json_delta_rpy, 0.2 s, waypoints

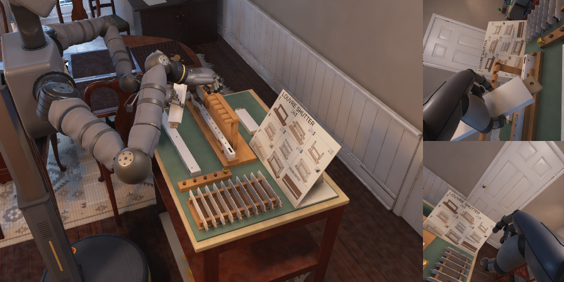R 521 -285 491, 34 -2 -94, 94 -5 34, 36, tips 15 11 124, 15 82 125, 7 43 75, -10 40 66, -21 40 59. L 517 73 234, 61 17 -77, -59 75 -30, 32, tips 15 -14 124, 15 -78 125, 6 -45 62, -10 -42 56, -22 -42 51. Base. Camera 79 -1298 1191, 31 71 -63, 91 -41 -1

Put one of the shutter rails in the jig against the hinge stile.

{"right": {"position": {"x": -0.2, "y": -0.3, "z": -0.1}, "rotation": {"roll": -0.2, "pitch": -0.4, "yaw": 0.3}, "thumb": {"thumb_x": 0.0, "thumb_y": 0.2, "thumb_z": 0.0}, "index": {"index_x": 0.0, "index_y": -0.2, "index_z": 0.0}, "middle": {"middle_x": 0.0, "middle_y": 0.0, "middle_z": 0.1}, "ring": {"ring_x": -0.1, "ring_y": 0.8, "ring_z": -0.1}, "little": {"little_x": 0.2, "little_y": 0.0, "little_z": 0.0}}, "left": {"position": {"x": 24.0, "y": -65.5, "z": 21.5}, "rotation": {"roll": 10.2, "pitch": -9.6, "yaw": -11.6}, "grip": 0.17, "thumb": {"thumb_x": 2.0, "thumb_y": -31.2, "thumb_z": -7.8}, "index": {"index_x": 3.4, "index_y": 30.0, "index_z": -7.9}, "middle": {"middle_x": 0.0, "middle_y": -0.1, "middle_z": 0.0}, "ring": {"ring_x": -0.2, "ring_y": -0.2, "ring_z": -0.1}, "little": {"little_x": 0.9, "little_y": 0.8, "little_z": 0.4}}}
